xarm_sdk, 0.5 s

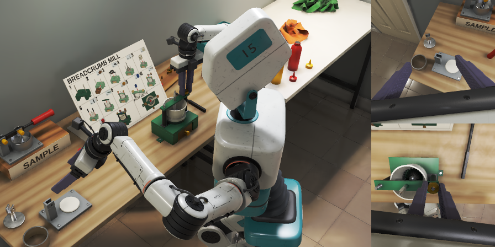R 306 -324 169, 2 0 -100, -63 -78 -1, 25. L 562 285 253, 65 -3 -76, -5 -100 0, 102. Base. Camera 73 1148 1231, 12 -76 -64, -99 -17 2
right.set_servo_cartesian([306.3, -324.1, 168.5, -179.4, -0.7, -39.0])
right.set_gripper_position(165)
left.set_servo_cartesian([562.3, 285.4, 252.9, -180.0, -40.2, -2.8])
left.set_gripper_position(679)
base.move(0.0, 0.0, 0.0)

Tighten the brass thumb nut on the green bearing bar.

right.set_servo_cartesian([306.3, -324.1, 168.5, -179.3, -0.7, -40.4])
right.set_gripper_position(231)
base.move(0.0, 0.1, 0.0)
